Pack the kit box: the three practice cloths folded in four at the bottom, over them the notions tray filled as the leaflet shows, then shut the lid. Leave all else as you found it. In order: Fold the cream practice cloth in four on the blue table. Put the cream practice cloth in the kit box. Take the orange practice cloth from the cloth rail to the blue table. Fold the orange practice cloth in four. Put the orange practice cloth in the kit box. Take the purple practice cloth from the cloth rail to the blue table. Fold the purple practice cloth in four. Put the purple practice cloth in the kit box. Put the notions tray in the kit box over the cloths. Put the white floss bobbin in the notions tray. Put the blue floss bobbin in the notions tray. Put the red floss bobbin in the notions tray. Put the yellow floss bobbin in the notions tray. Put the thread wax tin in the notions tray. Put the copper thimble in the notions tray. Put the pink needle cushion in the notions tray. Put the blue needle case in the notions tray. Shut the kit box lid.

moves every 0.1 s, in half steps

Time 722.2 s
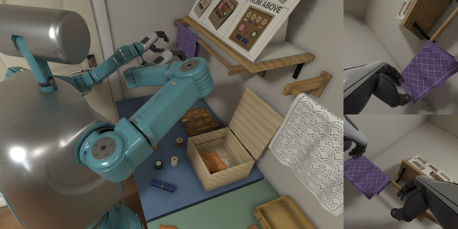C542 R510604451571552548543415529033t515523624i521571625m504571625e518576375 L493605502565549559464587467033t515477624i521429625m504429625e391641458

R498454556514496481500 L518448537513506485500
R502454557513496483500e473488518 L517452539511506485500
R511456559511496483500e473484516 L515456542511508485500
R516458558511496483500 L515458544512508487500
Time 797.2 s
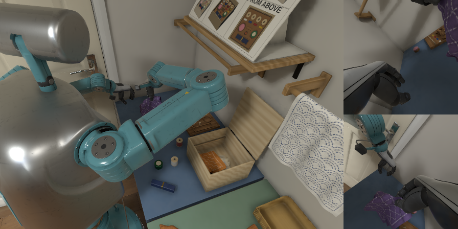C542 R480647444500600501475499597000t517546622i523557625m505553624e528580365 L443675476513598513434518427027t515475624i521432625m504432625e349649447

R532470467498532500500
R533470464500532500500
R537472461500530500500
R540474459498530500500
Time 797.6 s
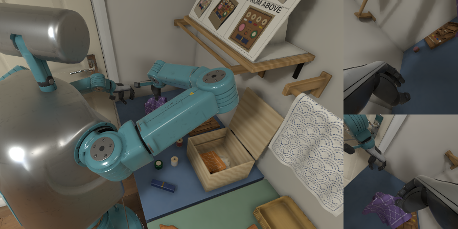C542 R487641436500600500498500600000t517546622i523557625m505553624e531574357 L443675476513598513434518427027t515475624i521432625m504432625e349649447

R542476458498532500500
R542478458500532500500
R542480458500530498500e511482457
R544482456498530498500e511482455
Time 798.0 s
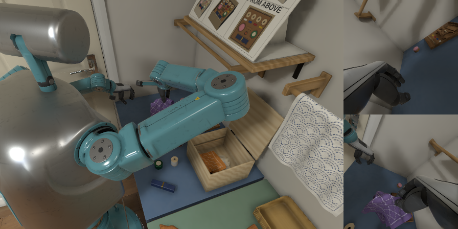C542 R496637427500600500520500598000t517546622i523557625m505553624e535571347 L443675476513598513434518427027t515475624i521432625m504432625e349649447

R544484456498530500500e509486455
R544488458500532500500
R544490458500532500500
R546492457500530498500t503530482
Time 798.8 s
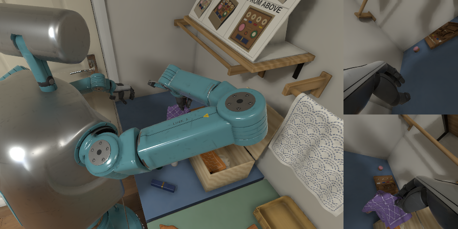C542 R516633409500600500560500580000t517546622i523557625m505553624e539570328 L443675476513598513434518427027t515475624i521432625m504432625e349649447

R550496457500526498500
R550498457498528498500
R550494459500528500500
R550496457500528500500
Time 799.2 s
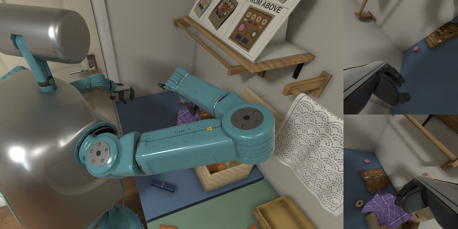C542 R526632400500600501575500567000t517546622i523557626m505553624e539572318 L443675476513598513434518427027t515475624i521432625m504432625e350649447

R550498457500528500500
R549498459498528500500
R547500459500530498500e497506468
R544508458500528498500
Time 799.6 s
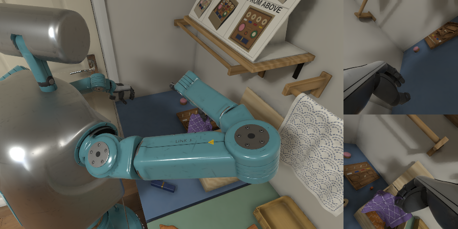C542 R536632391500600500587500550000t517546622i523557626m505553624e539575310 L443675476513598513434518427027t515475624i521432625m504432625e350649447

R540520459500524500500
R534536466498520500500
R527550472498516498500
R517558482500512498500
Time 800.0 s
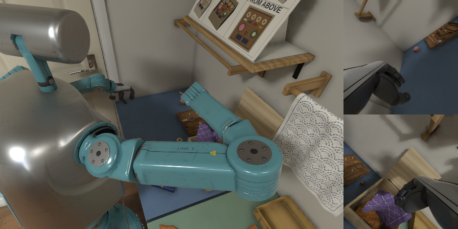C542 R543640384500600500593500537000t517546622i523557626m505553624e540580305 L443675476513598513434518427027t515475624i521432625m504432625e350649447

R508562488500508500500
R498564492500504500500
R491562494
R489550496
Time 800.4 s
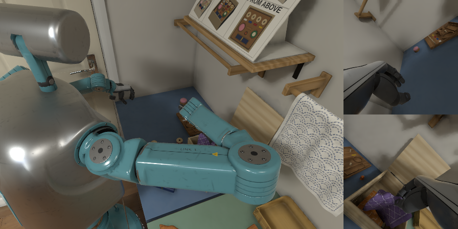C542 R542653382500600499594500535000t517546622i523557626m505553624e541586306 L443675476512598513434518427027t515475624i521432625m504432625e350649447

R489534498e505524505 Le500500500
R494518499
hold
hold
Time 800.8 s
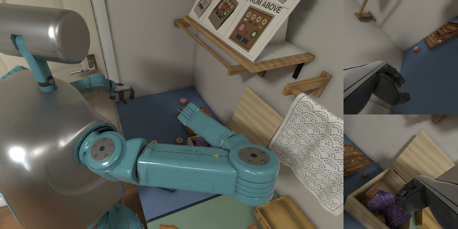C542 R541657382500600500594500535000t517546622i523557626m505553624e542589307 L443675476513598513434518427027t515475624i521432625m504432625e350649447

hold
hold
hold
hold
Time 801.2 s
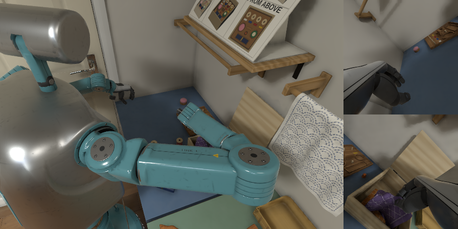C542 R541657382500600500594500535000t517546622i523557626m505553624e542589307 L443675476513598513434518427027t515475624i521432625m504432625e350649447

hold
hold
hold
R493502497
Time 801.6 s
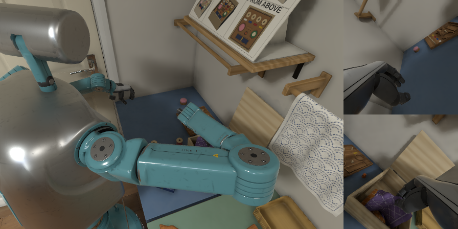C542 R541657382500600500594500535000t517546622i523557626m505553624e542589307 L443675476513598513434518427027t515475624i521432625m504432625e350649447

R487504495
R482510494502502500500
R480516492
R487524495
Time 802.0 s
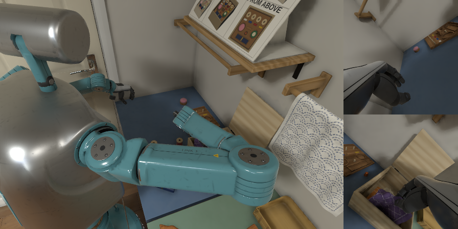C542 R537659381500600501594499534000t517546622i523557626m505553624e542590307 L443675476512598513434518427027t515475624i521432625m504432625e350649447

R494528499
R502530502e503522503
R507528503
R513524503502500498500
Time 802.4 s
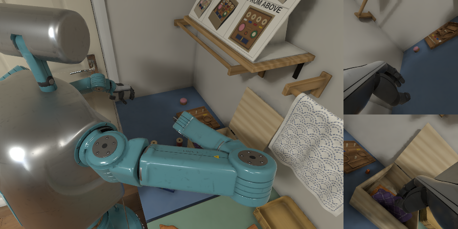C542 R538665381500600500594499534000t517546622i523557626m505553624e542593308 L443675476512598513434518427027t515475624i521432625m504432625e350649447

R520520508
R524518509502500498500
R524516509502500498500
R524516509501500496500
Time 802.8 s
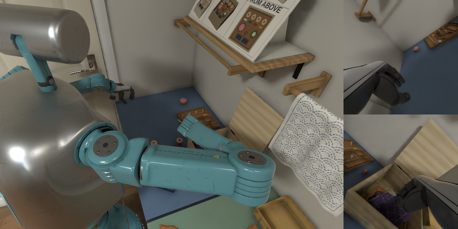C542 R543669383502600502594497534000t517546622i523557626m505553624e543595309 L443675476512598513434518427027t515475624i521432625m504432625e350649447

R522518510501500496500
R522520508501500496500
R522518508503500495500
R522518508503500495500
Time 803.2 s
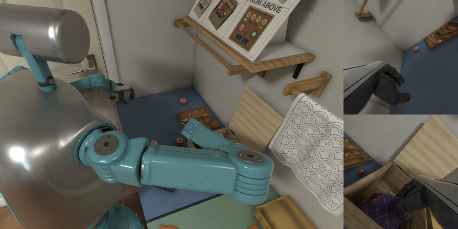C542 R548673385506600503594494534000t517546622i523557626m505553624e543596311 L443675476512598513434518427027t515475624i521432625m504432625e350649447

R522520510503500495500
R522520510501500494500
R522520508501500494500
R522518508503500495500e499518506
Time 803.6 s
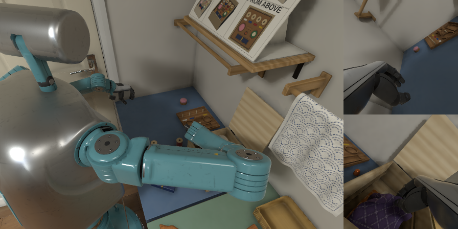C542 R553677387509599503593490534000t517546622i523557626m505553624e543598313 L443675476512598513434518427027t515475624i521432625m504432625e350649447

R520518508503500495500e500520500
R522520508503500495500e499516506
R522520510503500493500
R520520508503500493500
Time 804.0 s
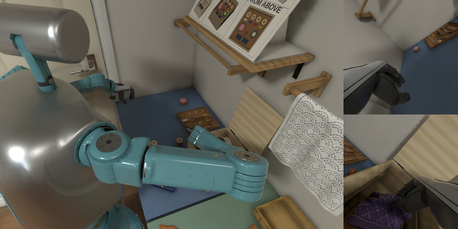C542 R558681388513599505593486534000t517546622i523557626m505553624e543602314 L443675476513598513434518427027t515475624i521432625m504432625e350649447

R520520506503500493500
R522520508
R520522508501500496500
R520522508503500495500
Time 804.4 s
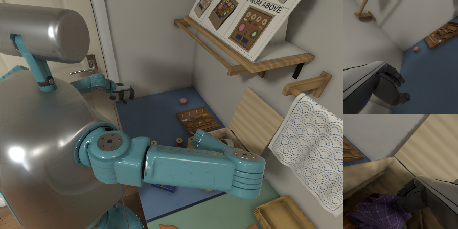C542 R562686390517598506592482534000t517546622i523557626m505553624e543604317 L443675476512598513434518427027t515475624i521432625m504432625e350649447

R520520506503500495500
R515516505501500496500
R509512504
R505506503
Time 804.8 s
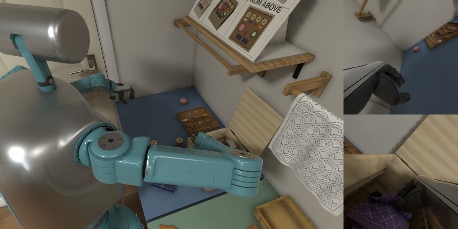C542 R565689391519598507592480534000t517546622i523557626m505553624e543606319 L443675476513598513434518427027t515475624i521432625m504432625e350649447

hold
hold
hold
R502502498501502496500t502527485i497477489m500493496
R502504498501500494500t500513493i497486494m500498498
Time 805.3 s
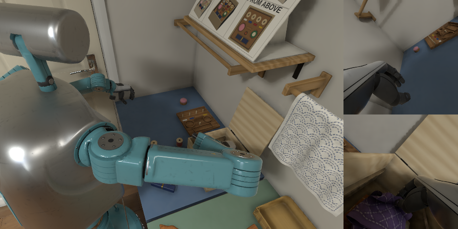C542 R565689391521598508592478533000t516546622i521557626m505552623e543606319 L443675476513598513434518427027t515475624i521432625m504432625e350649447

R498502498501500494500t499493501i499500499m499507501
R496500499503500495500t499490502i500501500m499505502
R496498499503500495500t499484502i500507500m499511502
R496496499501500496500t499490502i500504501m500504501
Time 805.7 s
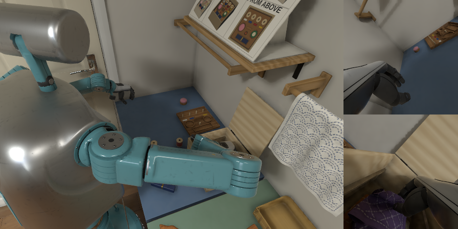C542 R565689391524597509591474533013t515533624i521561625m504562625e543607319 L443675476513598513434518427027t515475624i521432625m504432625e350649447

R496490499501500496500t500491500i500507500m500507500
R498484498
R498472498500500502500e502482491
R495464497497500507500t500500501i500501500m501500500e502474491
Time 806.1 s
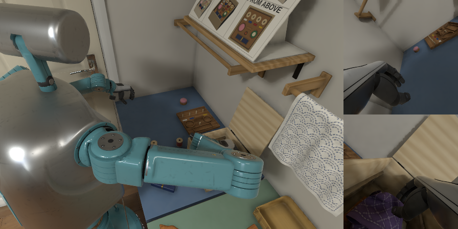C542 R564684390525596509591474533024t515527624i521566625m504566625e543606318 L443675476513598513434518427027t515475624i521432625m504432625e350649447

R491462498494500511500t500501500m500499500
R487466495495500515500t500503500i500497500m500497500
R482476494495500513500t500507498i500496499
R482486494496500511500t500502500i500498500
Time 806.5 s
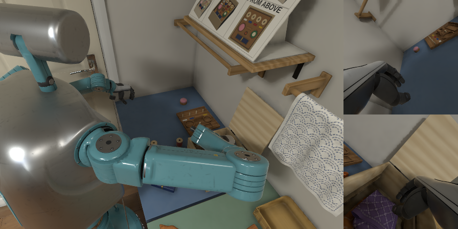C542 R561678389516599506593483534016t515532624i521563625m504563625e543601314 L443675476513598513434518427027t515475624i521432625m504432625e350649447

R487494497497500507500t501506499i500496499m500498499
Rt500498501i500500501m501500500
Rm500501500
hold
Ri500501500
L500498500
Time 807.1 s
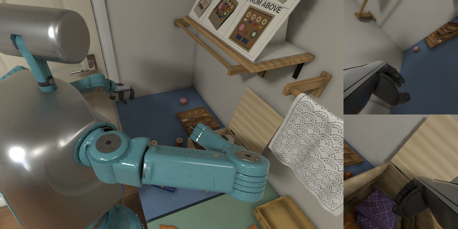C542 R559678389513599505593486534018t515531624i521563626m504564625e543601314 L443675476512598513434518427027t515475624i521432625m504432625e350649447

R500498500e502504498 Le501506504
Re503510493 L500498500e504514509
Re504518491 Le505520513
R502498500e504522489 Le508524517
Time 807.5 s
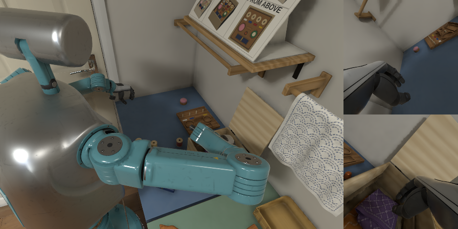C542 R559678389513599505593486534018t515530625i521563626m504564625e544603313 L443675476512598513434518427027t515475624i521432625m504432625e350651449

Re503524487 Le508528519
Re506528489 Le510530520
Re504530489 Le511530522
Re504530491 Le513530522
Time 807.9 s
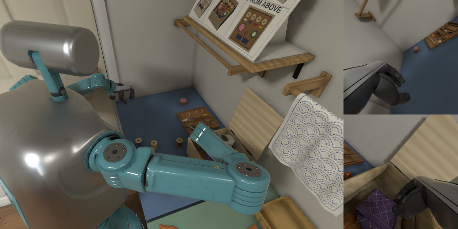C542 R560678389513599505593486534018t515530625i521563626m504564625e545608310 L443675476513598513434518427027t515475624i521432625m504432625e352658453

R500500500e505526493 Le512526520
R500502500e503522495 L500502500e510522516
Re502516498 Le506516511
R500502500
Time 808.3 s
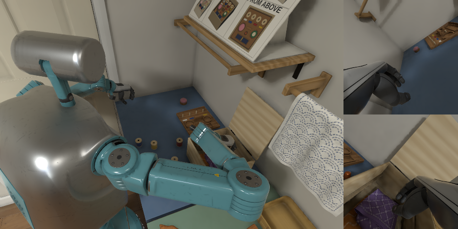C542 R560678389514599505593486534018t515530625i521563626m504564625e545613309 L443675476513598513434518427027t515475624i521432625m504432625e354662456

hold
hold
hold
hold
hold
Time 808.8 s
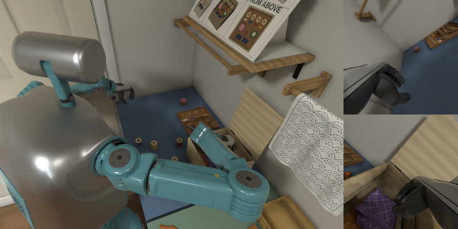C542 R560678389513599505593486534018t515530625i521563626m504564625e545613309 L443675476513598513434518427027t515475624i521432625m504432625e354662456

R498484500498498502500
R496464501499498504500t500499500
R492444502497498507500
R488434503496496509500t500499500i500501500m500501500
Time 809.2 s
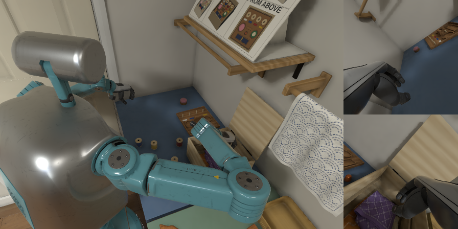C542 R559671389511599504593489535019t515530625i521563626m504564625e545611307 L443675476513598513434518427027t515475624i521432625m504432625e354662456

R480440512496488509500t500499500
R472456522496482509500t500498500i500502500m500502500
R466474540495478507500m500501500
R463486555497476505500m500501500
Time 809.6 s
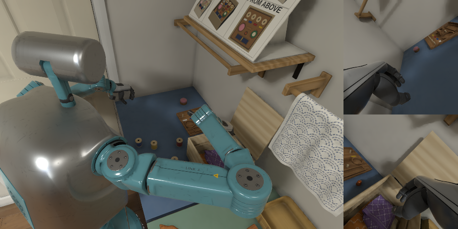C542 R553662394504600502589495546022t515528625i521565626m504566625e545608309 L443675476512598513434518427027t515475624i521432625m504432625e354662456

R462492563497476503500e509480553
R465496567498478502500t500499500i500501500m500501500e507480560
R468496568498478502500e505484560
R469498568499478504500t500499500i500502500m500501500e502490559
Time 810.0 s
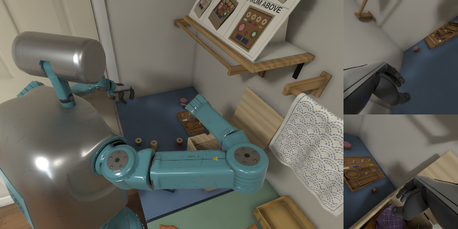C542 R545660407502600500580498560024t515527625i521566626m504566625e547604322 L443675476512598513434518427027t515475624i521432625m504432625e354663456

R476498569499476504500i500501500m500501500e500490555
R480498568500474502500
R485500565500470500500
R488504560500468500500t500499500
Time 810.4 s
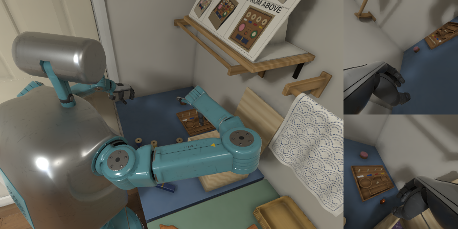C542 R541660421500600499567500574025t515527624i521567626m504567625e546603333 L443675476512598513434518427027t515475624i521432625m504432625e354663456

R491508555500468500500
R491510553502466500500
R491512553502466500500
R493514553502468502500i500501500m500501500
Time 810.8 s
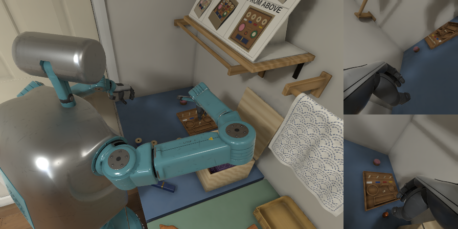C542 R539662433500600499547500588026t515526624i521567626m504567625e546604341 L443675476512598513434518427027t515475624i521432625m504432625e354663456

R492516551502468502500
R492518549500466500500e491506537
R494518546500466500500
R495518544502468500500t501499500
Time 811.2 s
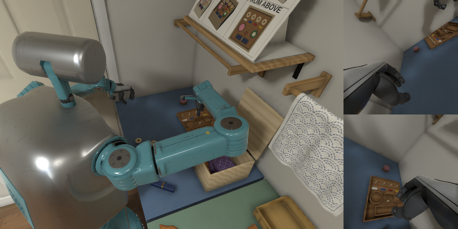C542 R537666444500600499524501597027t515526624i521568626m504568625e544606349 L443675476512598513434518427027t515475624i521432625m504432625e354663456

R494520540502468500500
R496520538500466500500t500499500
R496520538500466500500
R500522537502466500500
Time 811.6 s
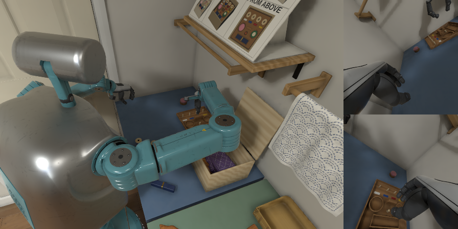C542 R536670452500600499500501600028t515525624i521568626m504568625e542611357 L443675476512598513434518427027t515475624i521432625m504432625e354663456

R506524536502468500500
R511526532500468498500
R515530532500466498500
R516530529500466500500
